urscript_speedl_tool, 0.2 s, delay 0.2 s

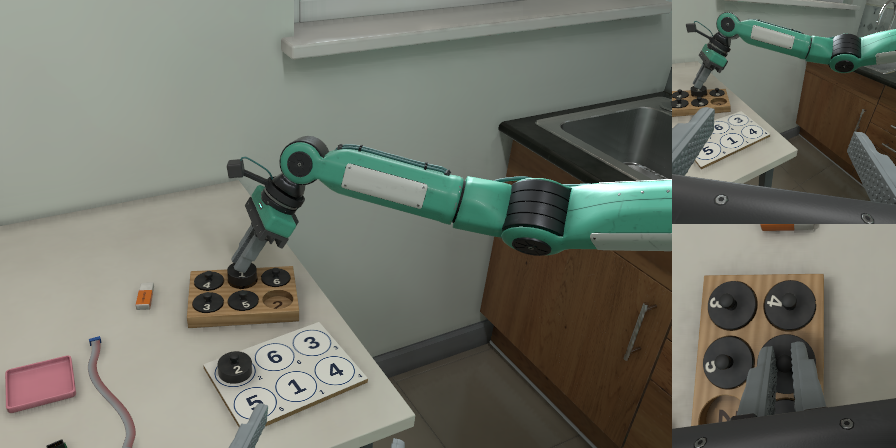R -138 657 916, -51 85 -17, -31 0 95, 13. L 7 456 379, 23 13 96, 97 6 -24, 110. Camera 1521, 2 53 85, 100 -3 0

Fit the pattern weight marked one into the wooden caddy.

speedl(in_tool([-0.016, 0.000, 0.019, 0.00, 0.00, 0.00]), a=5) # right
rq_move(254) # right
speedl(in_tool([0.000, 0.000, 0.000, 0.00, 0.00, 0.00]), a=5) # left
rq_move(0) # left
